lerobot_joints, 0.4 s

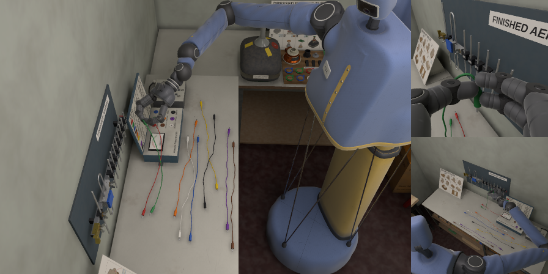R joints 56 54 -60 116 -26 -28 171, 894 -128 1224, 77 53 -36, 56 -83 0, 0, tips 0 -13 160, 15 3 161, -15 11 161. Torso joints 866. Base. Camera 898 1047 2503, -14 -62 -77, -97 24 -2
{"j1.pos": 55.9, "j2.pos": 53.9, "j3.pos": -59.6, "j4.pos": 116.2, "j5.pos": -25.6, "j6.pos": -28.1, "j7.pos": 171.3, "grip.pos": 0, "thumb_x.pos": 0.0, "thumb_y.pos": -13.1, "thumb_z.pos": 159.8, "index_x.pos": 15.2, "index_y.pos": 3.1, "index_z.pos": 160.8, "middle_x.pos": -15.2, "middle_y.pos": 11.1, "middle_z.pos": 161.0, "t1.pos": 865.6, "forward.pos": 0.0, "left.pos": 0.0, "turn_left.pos": 0.0}

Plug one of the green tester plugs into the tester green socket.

{"j1.pos": 44.0, "j2.pos": 62.5, "j3.pos": -58.6, "j4.pos": 115.9, "j5.pos": -10.1, "j6.pos": -18.1, "j7.pos": 168.9, "grip.pos": 0, "thumb_x.pos": 0.0, "thumb_y.pos": -7.1, "thumb_z.pos": 155.8, "index_x.pos": 15.2, "index_y.pos": -0.9, "index_z.pos": 157.8, "middle_x.pos": -15.2, "middle_y.pos": 5.1, "middle_z.pos": 158.0, "t1.pos": 865.9, "forward.pos": -0.1, "left.pos": -0.2, "turn_left.pos": 0.0}
